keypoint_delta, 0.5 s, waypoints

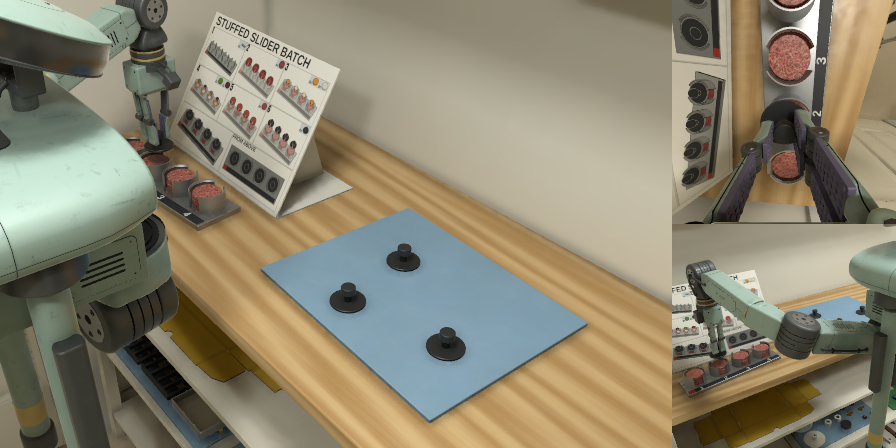R -338 649 1330, 1 100 0, -70 0 -71, 22. Base. Camera 757, 1 54 84, 100 -2 0

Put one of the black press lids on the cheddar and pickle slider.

R431511558494501498502501506
